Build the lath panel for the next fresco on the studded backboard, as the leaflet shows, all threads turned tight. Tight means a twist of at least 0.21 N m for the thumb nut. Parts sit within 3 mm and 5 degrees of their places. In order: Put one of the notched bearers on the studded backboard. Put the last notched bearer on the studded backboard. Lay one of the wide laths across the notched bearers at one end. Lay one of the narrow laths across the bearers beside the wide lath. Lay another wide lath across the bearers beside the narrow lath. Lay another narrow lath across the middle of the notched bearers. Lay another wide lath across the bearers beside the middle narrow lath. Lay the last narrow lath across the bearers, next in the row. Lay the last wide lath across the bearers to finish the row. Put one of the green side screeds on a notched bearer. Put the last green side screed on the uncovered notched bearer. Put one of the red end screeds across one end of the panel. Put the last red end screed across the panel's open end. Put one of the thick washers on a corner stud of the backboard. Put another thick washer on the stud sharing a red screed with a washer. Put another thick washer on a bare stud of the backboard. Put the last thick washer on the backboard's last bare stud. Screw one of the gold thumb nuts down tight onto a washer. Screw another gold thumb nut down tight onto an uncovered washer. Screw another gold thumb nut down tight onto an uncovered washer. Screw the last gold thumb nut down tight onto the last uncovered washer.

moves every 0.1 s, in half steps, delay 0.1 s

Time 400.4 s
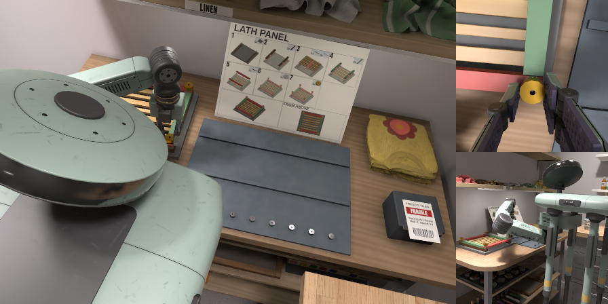C550 R477699425500600500598500481028e395661394

R502500499500614500500e501502502
R502500499500614500500e501502502
R502500499500612500500e501496497
R502500499500612500500e501496497
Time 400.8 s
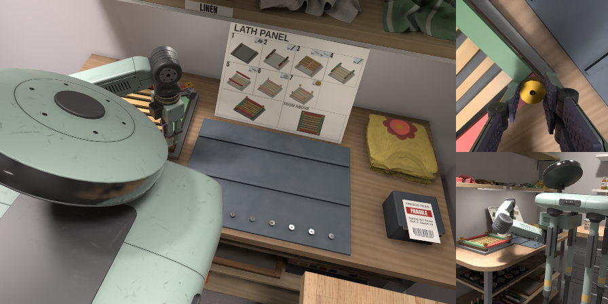C550 R477699426500600501551501414028e395661394

R502500499500614500500e500500500
R502500499498614501500e502500504
R501500497498612501500e502494499
R501500497500614500500e501496497
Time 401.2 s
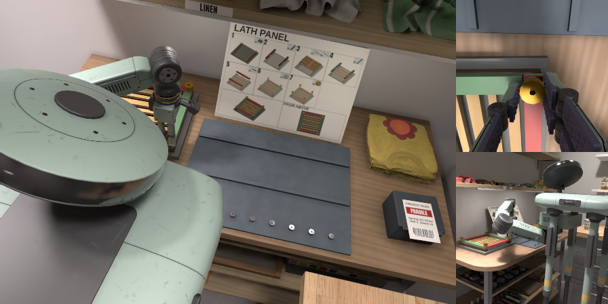C550 R477699426500600500472500404028e395661394

R501500497500612500500e501502502
R501500497500612500500e501502502
R501500497498614501500e501494497
R499500498498614501500e502496499
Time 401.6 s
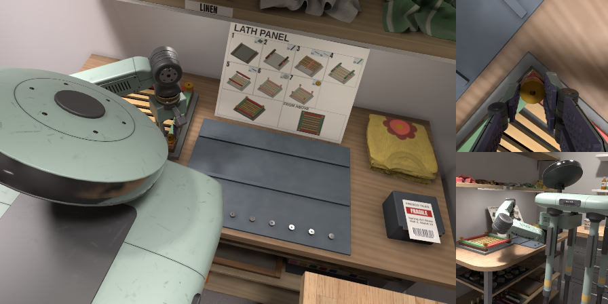C550 R477699426500600501410500456028e395661394

R500500500498612501500e499504503
R500500500500612500500e501502502
R500500500500614500500e502522514
R500500500500588500510
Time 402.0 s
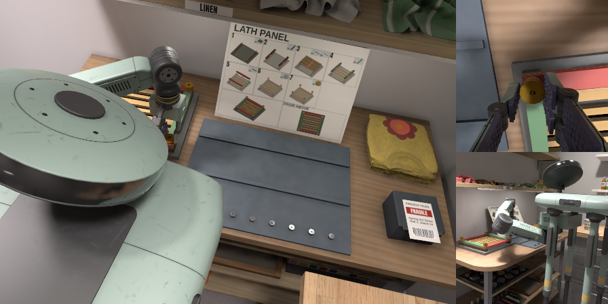C550 R477699425500600500412500547028e396663395

R500500500500544500500
R500500500500512500500
hold
hold
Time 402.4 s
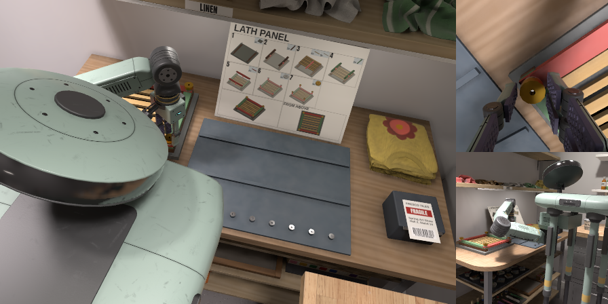C550 R477699425500600500430500571038e396666397

hold
R500500500500474500500
R500500500500430500500e499454470
R500500500500400500500
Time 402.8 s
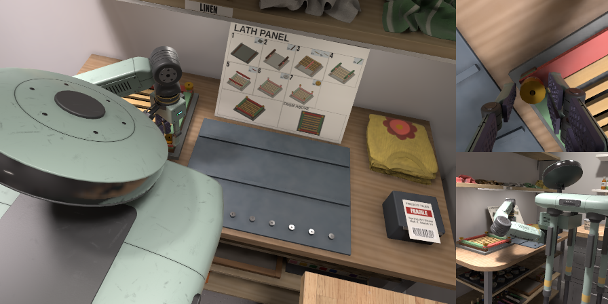C550 R477699425500600500420500560038e396665396

R500498500500390500500
R500500500500388500500e502456469
R500500500502386499500e501478482
R500500500502388499500e499492492
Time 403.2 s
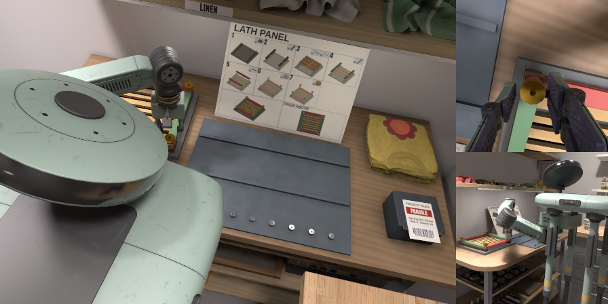C550 R477699425500600500401500484038e396653388

R500500500500386500500e499496498
R500500500500390500500e499502503
R500500500500388500500e500500500
R500500500500386500500e500496496
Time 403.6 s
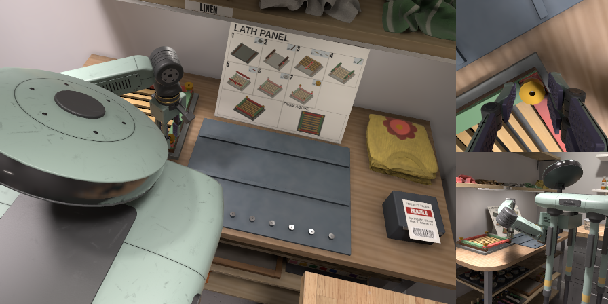C550 R477699425500600500445500417038e396652388

R500500500500386500500e500500500
R500500500502388499500e497508503
R500500500502388499500e495510504
R500500500500388500500e498502501
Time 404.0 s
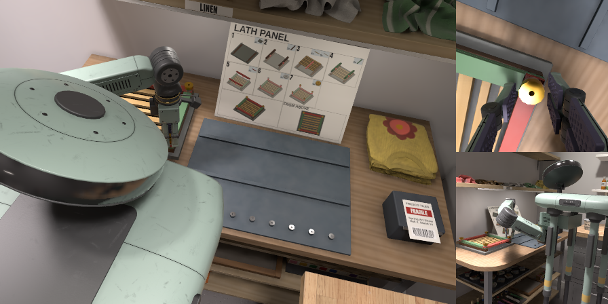C550 R477699425500600501525501403038e396652388

R500500500500386500500e500494496
R500500500500386500500e500494496
R500500500500388500500e498502501
R500500500500390500500e498502501
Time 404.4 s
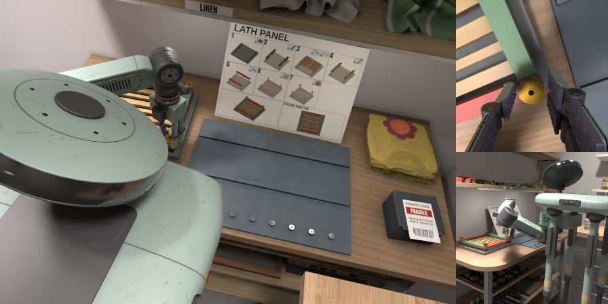C550 R477699425500600500589500454038e396652387

R500500500502390499500e500496496
R500500500502386499500e499500498
R500500500500388500500e500506504
R500500500500388500500e499508507
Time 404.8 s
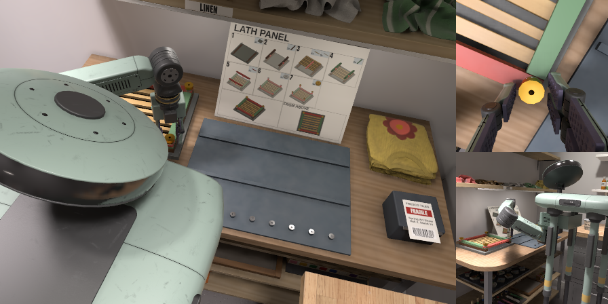C550 R477699425500600500590500544038e396652387

R500500500500386500500e501500502
R500500500500388500500e500494496
R500500500500386500500e500494496
R500500500500414500500e500492494
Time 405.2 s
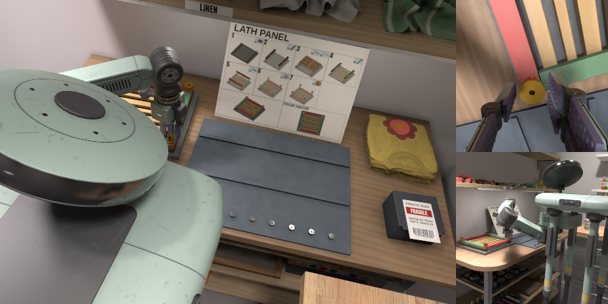C550 R477699425499600500528500596038e396652387

R500500500500456500500
hold
hold
R500500500500500500480
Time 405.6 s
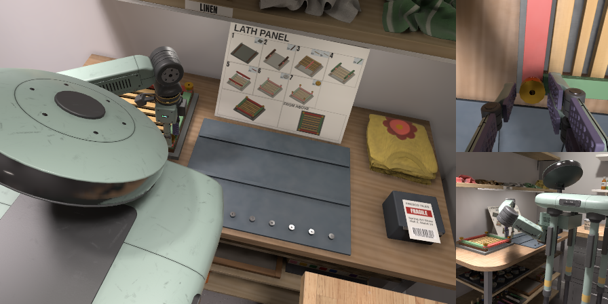C550 R477699425499600500509500600038e397650387

hold
hold
hold
hold
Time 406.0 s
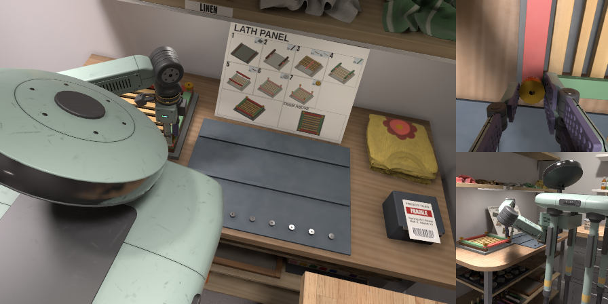C550 R477699425499600500509500600029e397650386

hold
R500500500499508498500
R500500500500546500500
R500500500500588500500
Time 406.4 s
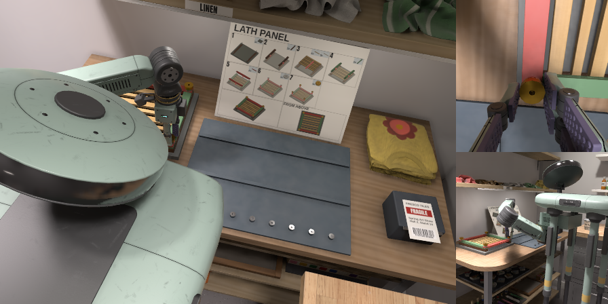C550 R477699425500600500514500599028e396651387

R502500499500610500500
R502500499500614500500e498540527
R504500498500612500500e499510507
R504500498500612500500e499498498
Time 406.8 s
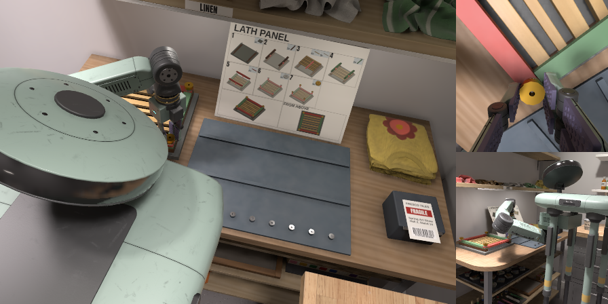C550 R477699426499600501580500560027e395660393

R501500497498614501500e500500500
R501500497498614501500e499504503
R501500497498612501500e500498500
R501500497498612501500e501494497
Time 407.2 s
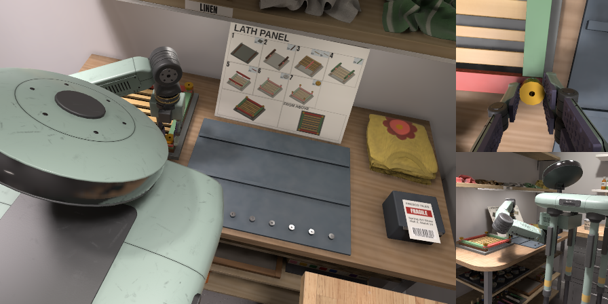C550 R477700426500600501598500482027e395661393

R501500497498614501500e501500502
R501500497498616501500e502502504
R501500497498614501500e503496501
R499500498499612503500e501492497
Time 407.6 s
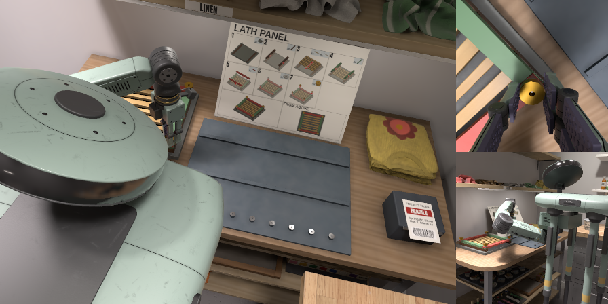C550 R477700426500600500552500414027e395661393

R499500498501612502500e500500500
R499500498500612500500e501502502
R500500500500614500500e502496499
R500500500500614500500e501494497
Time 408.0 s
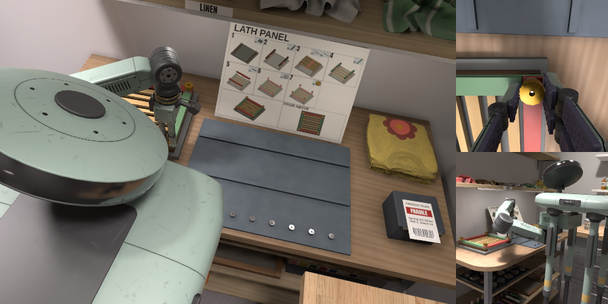C550 R477700425500600500462500407027e395660393

R500500500501612502500e501500502
R500500500501614502500e502504504
R500498500500612500500e502498499
R501498502500610500500e501494497
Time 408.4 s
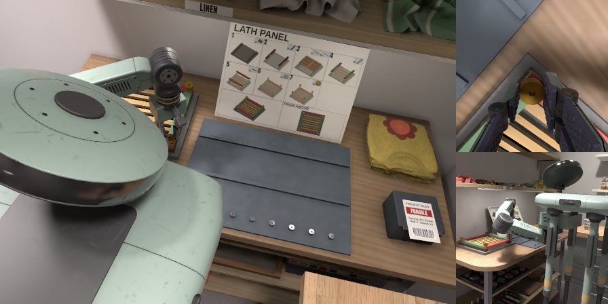C550 R477700425500600500406500465027e395661393

R501498502500614500500e500498500
R501498502500614500500e502504504
R501498502500612500500e502504506
R503498501500606500510e502510510
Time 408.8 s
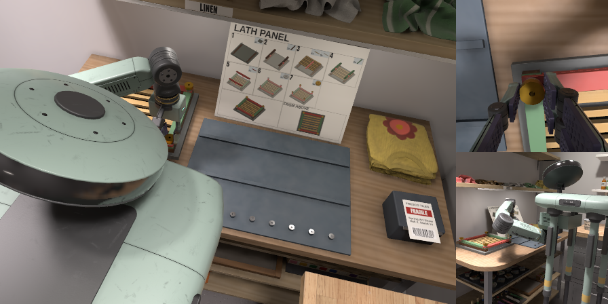C550 R477700425500600500407500536027e395661393

R503498501500566500500
R503500501
R503500501500504500500
hold
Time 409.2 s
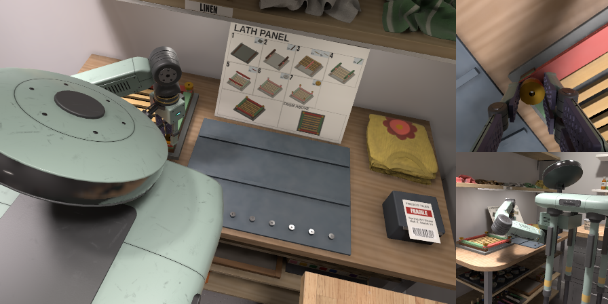C550 R477700425500600500428500570027e395663395

hold
hold
hold
R500500500500492500500
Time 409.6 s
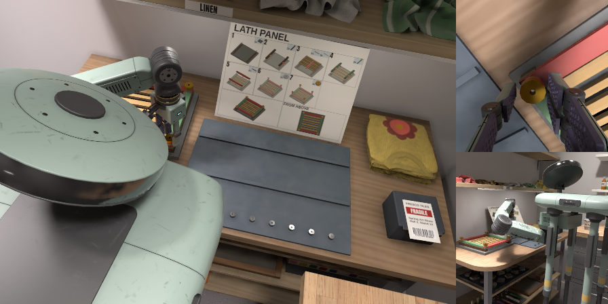C550 R477700425500600500428500570037e396663395

R500500500500454500500
R500500500500412500500e499444461
R499498498500390500500
R500498500502386499500e503460471
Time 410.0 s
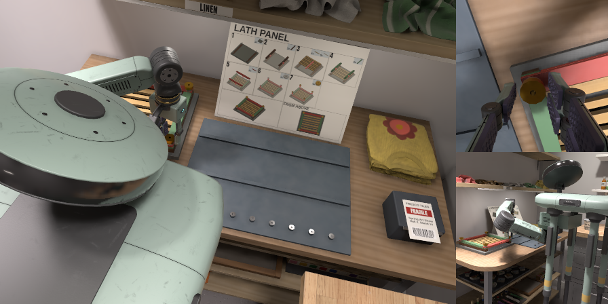C550 R477700425500600500403500523037e396653389

R500500500500388500500e501488491
R500502500500388500500e500494496
R500500500500386500500e500500500
R500500500500388500500e499506503
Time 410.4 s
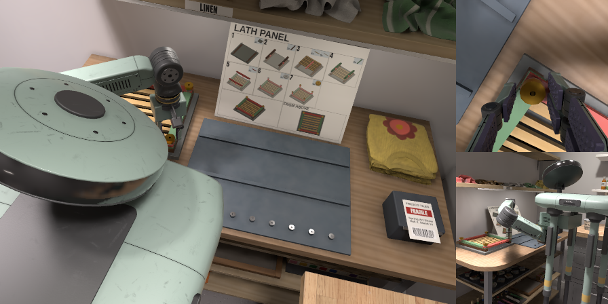C550 R477700425500600500412500452037e396651387

R498500501500390500500e498508505
R500500500500388500500e499504503
R500500500502386499500e501496497
R500500500500388500500e500494496
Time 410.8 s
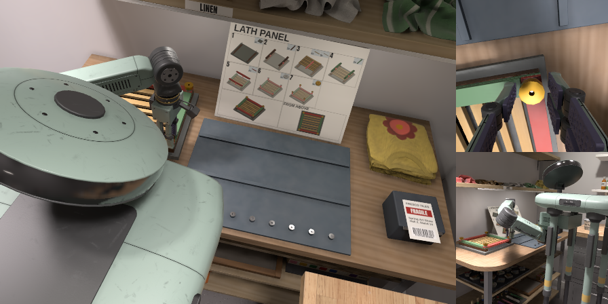C550 R477700425500600500475500403037e396652388

R500500500500386500500e500500500
R500500500500388500500e500502500
R500500500500386500500e498508505
R500498500500388500500e499504503
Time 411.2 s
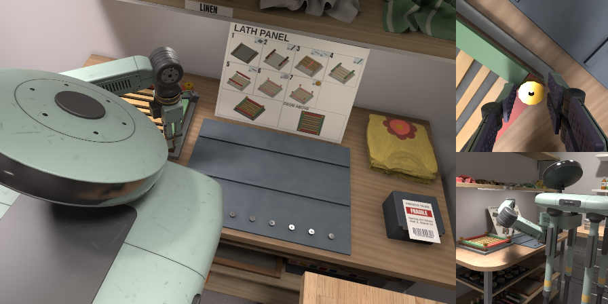C550 R477700425500600500564500424037e396652388

R500500500502390499500e499498498
R500500500502388499500e500500500
R500500500500384500500e501502502
R500500500500386500500e501498497
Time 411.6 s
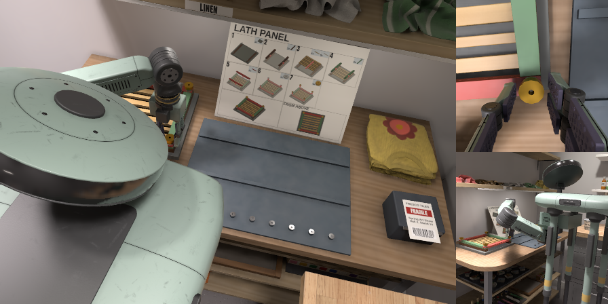C550 R477699425500600501599500485037e396652388

R500500500500388500500e500494496
R500500500500388500500e500498500
R500500500500388500500e498502501
R500500500500386500500e498508505
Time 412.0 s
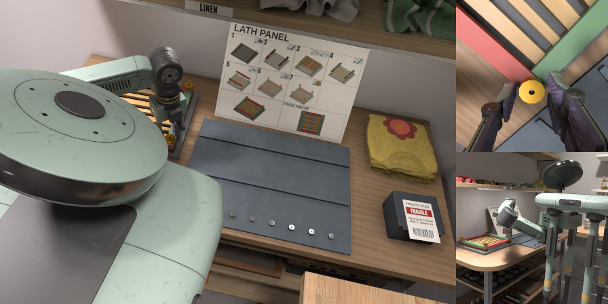C550 R477700425500600500571500571037e396652387

R500500500500388500500e499504503
R500500500500394500500e498502501
R500500500500434500500
hold
